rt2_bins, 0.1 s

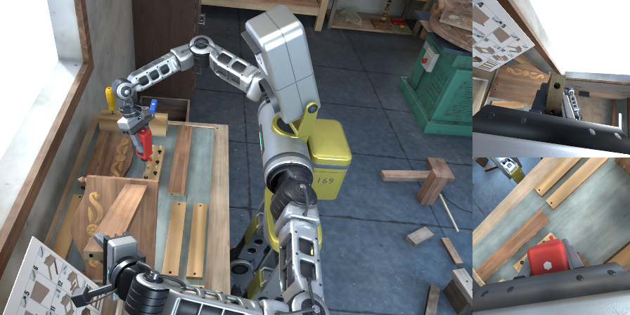R 463 -214 207, -32 19 -93, 52 86 0, 42. L 465 369 444, 55 -74 -38, -1 -46 89, 18. Base. Camera 282 883 1166, -9 -74 -67, -99 2 11

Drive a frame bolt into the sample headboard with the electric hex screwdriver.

0 128 128 137 128 128 128 181 128 128 128 128 128 128 255 128 128 128
